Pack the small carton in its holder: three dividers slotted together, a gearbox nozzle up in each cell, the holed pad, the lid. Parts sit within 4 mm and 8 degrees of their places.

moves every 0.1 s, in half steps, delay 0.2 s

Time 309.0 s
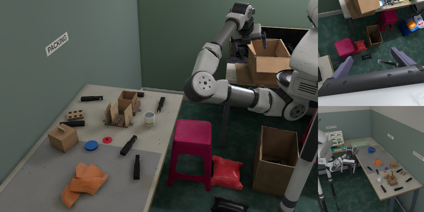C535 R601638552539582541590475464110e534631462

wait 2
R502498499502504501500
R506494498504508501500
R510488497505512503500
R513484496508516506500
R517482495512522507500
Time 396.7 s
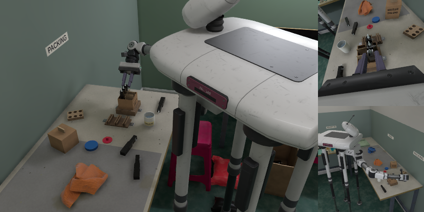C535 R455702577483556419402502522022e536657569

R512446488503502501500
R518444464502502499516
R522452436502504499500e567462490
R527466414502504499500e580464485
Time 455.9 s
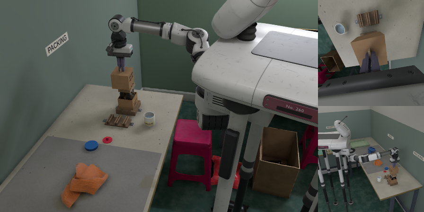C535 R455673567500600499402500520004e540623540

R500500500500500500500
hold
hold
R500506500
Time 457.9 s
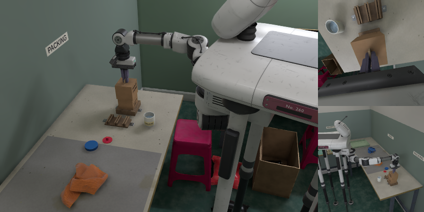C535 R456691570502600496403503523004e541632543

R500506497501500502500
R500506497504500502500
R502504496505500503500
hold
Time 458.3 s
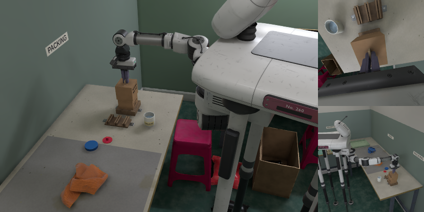C535 R457692569502600497403502523004e542632543

hold
hold
R500506500
R500512500
R500516500
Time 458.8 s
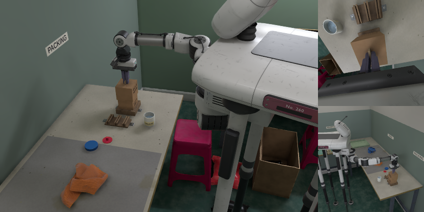C535 R457692569500600499403501523004e544632543

R500518500
R500518500
R500516500
hold
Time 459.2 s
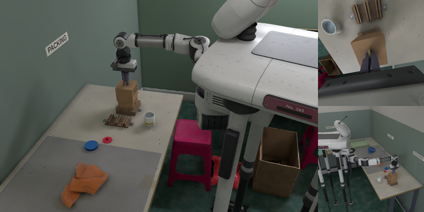C535 R457694569500600499403501523004e544633544

hold
R500504500
R500500500
R500496500
R500494500
hold
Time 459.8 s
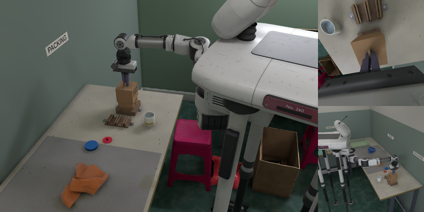C535 R457695569500600499403500523004e544634544

hold
hold
R500498500500500500516
hold
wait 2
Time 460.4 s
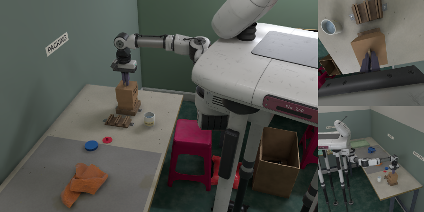C535 R457694569500600499403501523004e544634544

hold
hold
hold
hold
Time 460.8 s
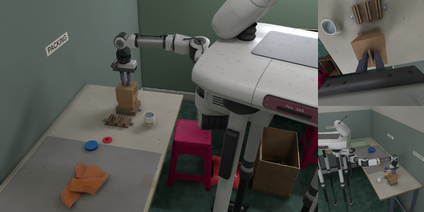C535 R457694569500600499403501523020e544633544

R500504500
R500508500
R500510500
R500510500
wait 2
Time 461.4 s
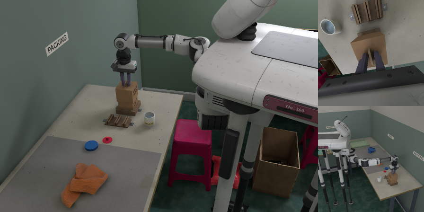C535 R457695569500600499403501523020e544634544

R500486500e499486496
R504464499e502474493
R515444496
R530440493
R548444489
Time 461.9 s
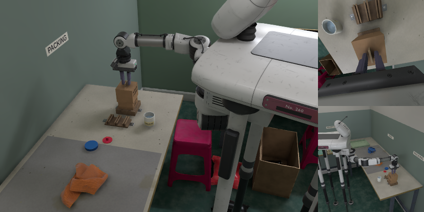C535 R457692569500600499403501523020e544632543

R561452486
R564460486e563472485
R557470487e554486489
R533484493e533500496
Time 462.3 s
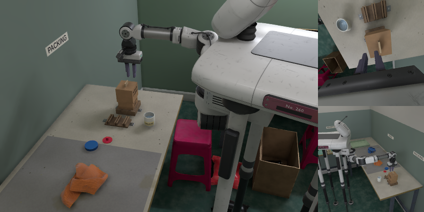C535 R466680567500600499403500523020e553626541

R512496498e511506501
R500500500
hold
hold
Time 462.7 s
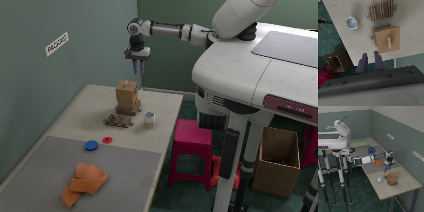C535 R474676565500600499403500523020e561624540

hold
hold
hold
hold
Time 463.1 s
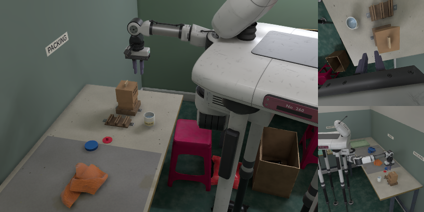C535 R474676565500600499403500523020e560624540

hold
hold
hold
hold
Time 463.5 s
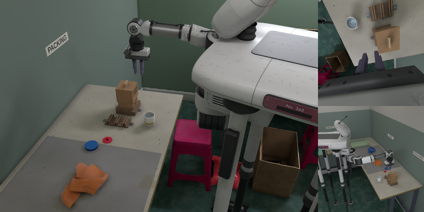C535 R474676565500600499403500523020e560624540

done
